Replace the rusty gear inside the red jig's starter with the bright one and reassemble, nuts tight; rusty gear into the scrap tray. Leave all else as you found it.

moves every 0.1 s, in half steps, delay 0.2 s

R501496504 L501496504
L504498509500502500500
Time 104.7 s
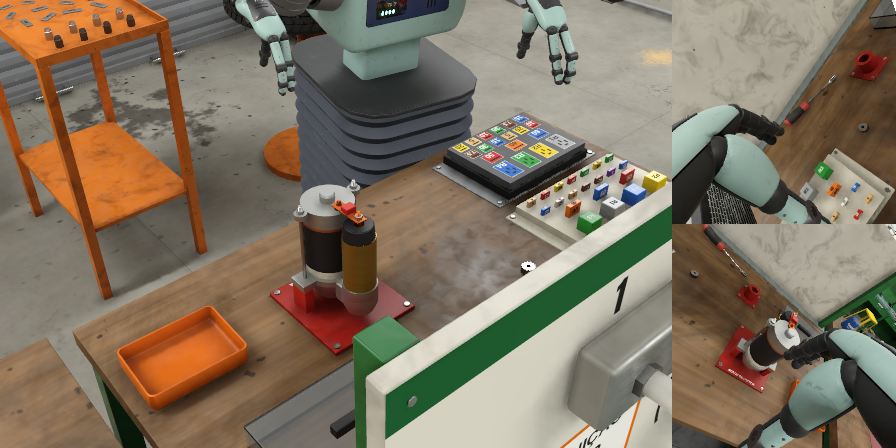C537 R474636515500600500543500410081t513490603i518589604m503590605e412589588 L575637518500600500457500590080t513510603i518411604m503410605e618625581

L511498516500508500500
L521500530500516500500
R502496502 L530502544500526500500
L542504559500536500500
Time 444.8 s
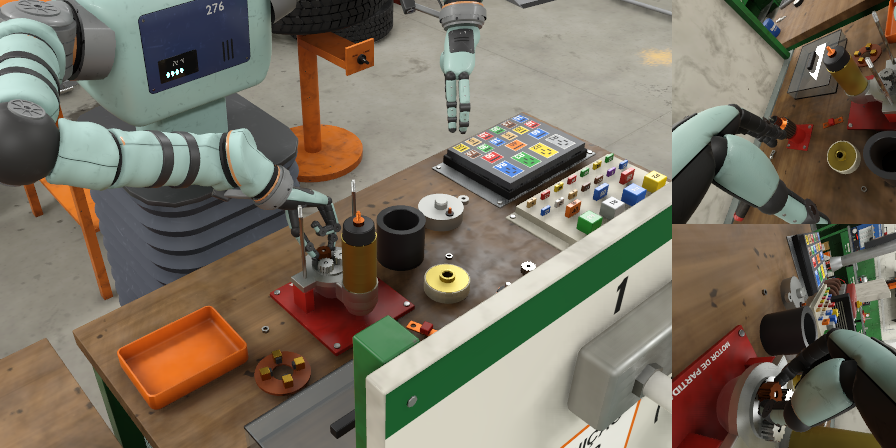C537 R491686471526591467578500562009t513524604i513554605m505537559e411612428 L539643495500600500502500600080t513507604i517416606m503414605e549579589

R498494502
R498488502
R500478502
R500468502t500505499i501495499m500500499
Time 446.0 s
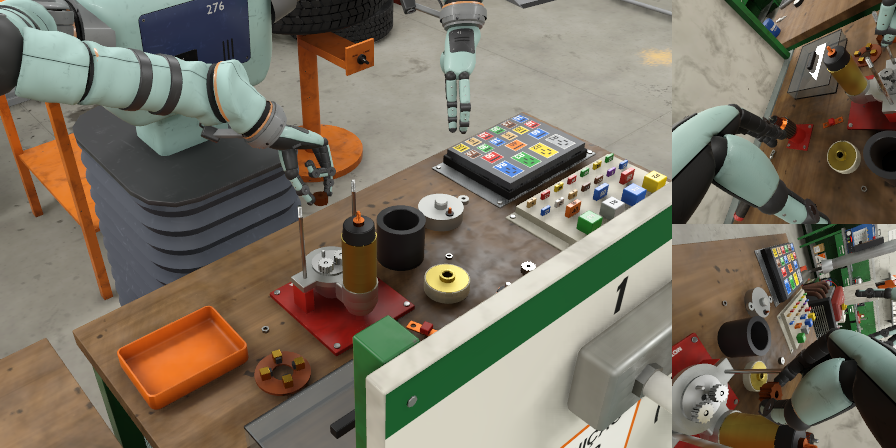C537 R489656470526591467578500562008t513525604i513554605m505537556e405583434 L540643495500600500502500600080t513507604i517416606m503414605e549579589

R436484453t501508498m500501498
R429512448t501509498i501492498
R429536448m500500498
R432552452
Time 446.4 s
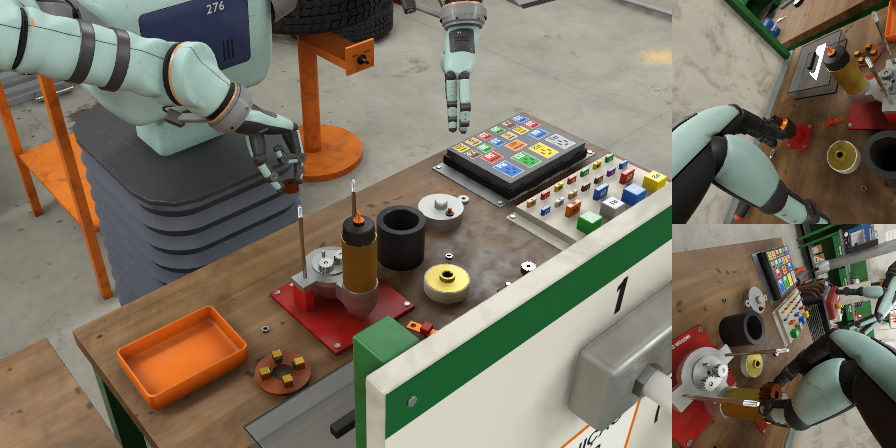C537 R477651460527591467578500562008t513525604i513554605m505538554e387579435 L539643495500600500502500600080t513507604i517416606m503414605e549579589

R437562455
R439566456
R439570456
R439570458
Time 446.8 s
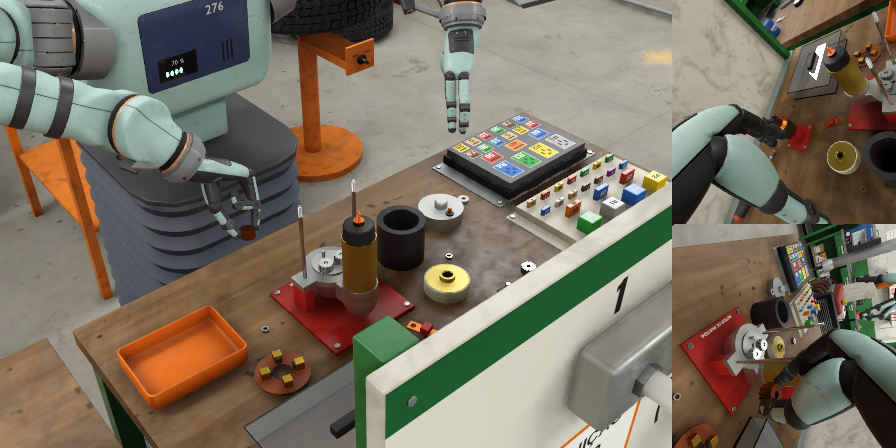C537 R463665449527591467578499562008t513525605i513554605m505537553e373588433 L539643495500600500502500600080t513507604i517416606m503414605e549579589

R439568458
R441566458e498502502
R446562461
R453552467
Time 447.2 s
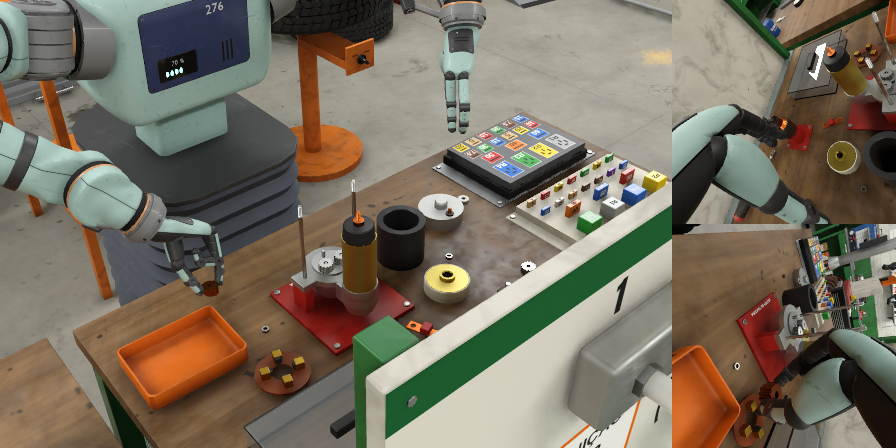C537 R450681440527591467578499562008t513525605i513554605m505537553e367592434 L539642495501600500502500600080t513507604i517416606m503414605e549579589

R466536477
R478520486
R489508494
hold
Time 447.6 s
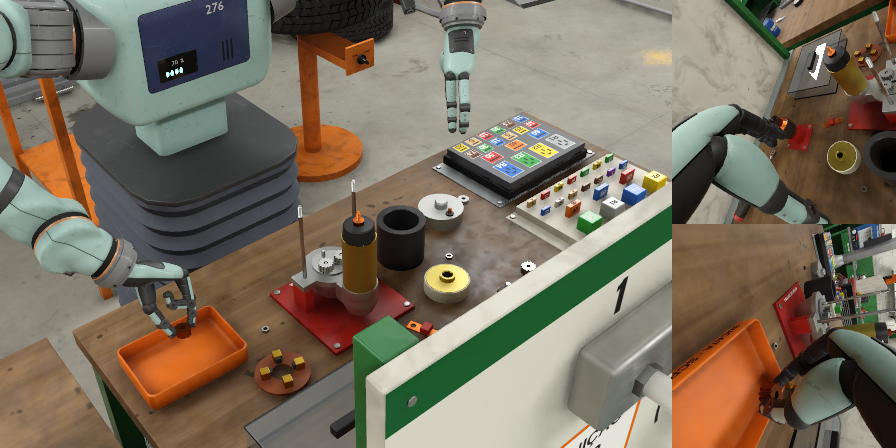C537 R442690434527591467578500562008t513525605i513554605m505537553e370590433 L539643495500600500502500600080t513507604i517416606m503414605e549579589

hold
hold
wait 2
R502498502
hold
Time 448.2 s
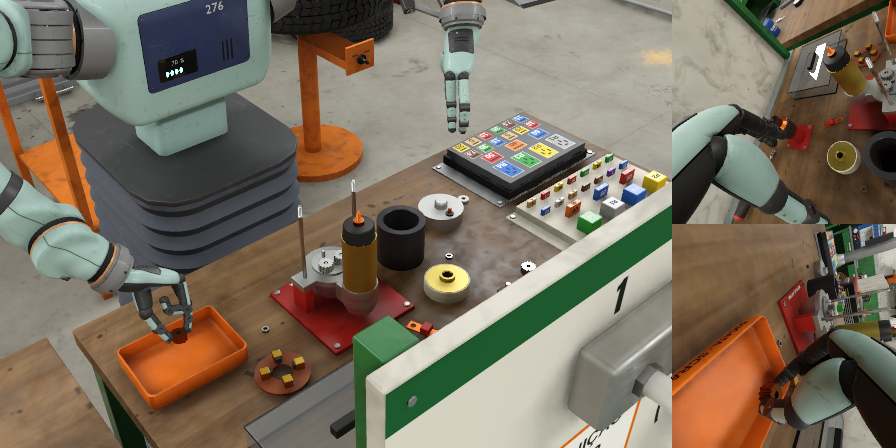C537 R442690434526591467578500562008t513525605i513554605m505537553e370590433 L539643495500600500502500600080t513507604i517416606m503414605e549579589

hold
hold
R500504502e496514497
R500514502e493526495
R498526502e491536492
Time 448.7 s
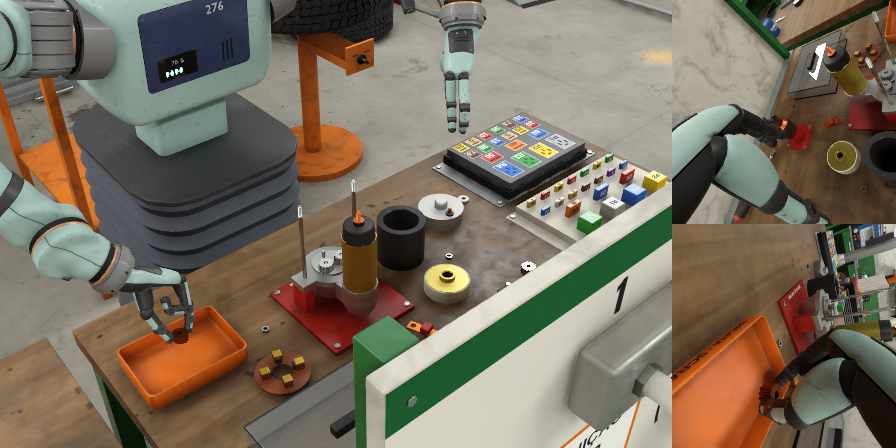C537 R442691434526591467578500562008t513525605i513554605m505537553e370592433 L539643495500600500502500600080t513507604i517416606m503414605e549579589

R498534502e487546491
R498536502
R498532502
R499520504
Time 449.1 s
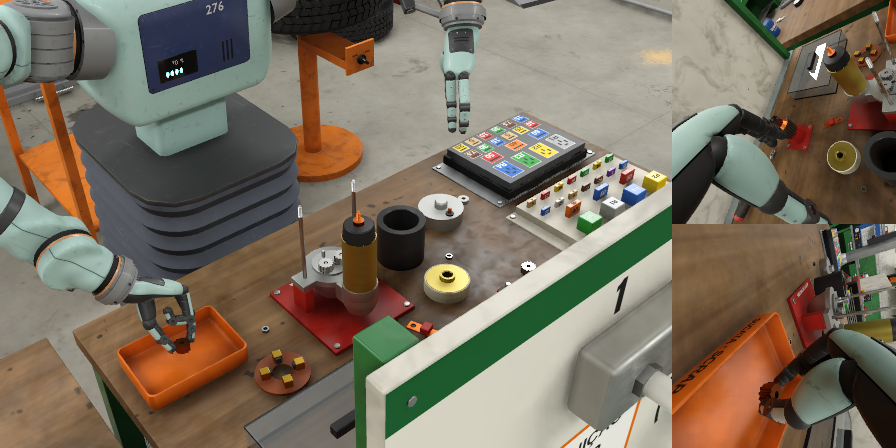C537 R442697434526591467578500562008t513525605i513554605m505537553e367601431 L539643495500600500502500600080t513507604i517416606m503414605e549579589

R499508504
hold
hold
hold
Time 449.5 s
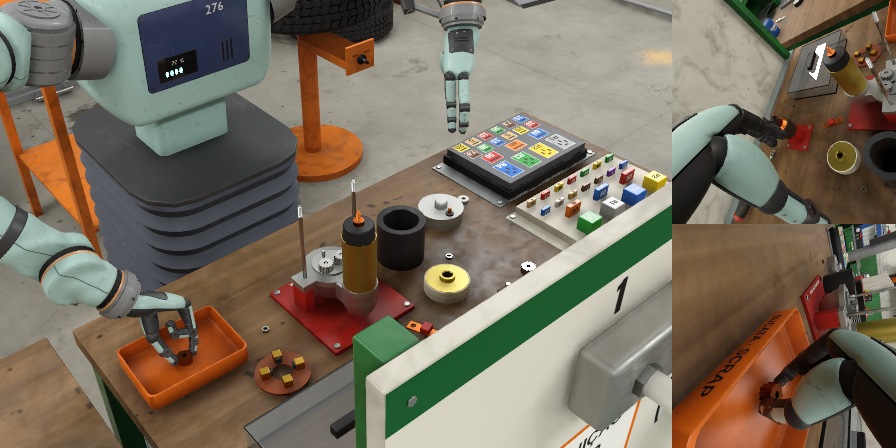C537 R442701434526591467578500562008t513525605i513554605m505537553e366605431 L539643495500600500502500600080t513507604i517416606m503414605e549579589

Lt500501500m500505500
Lt500502500i498497499m500524495
Lt500502499i496496498m501544477
Lt500502499i496496498m502542463
Li498497499m501526466
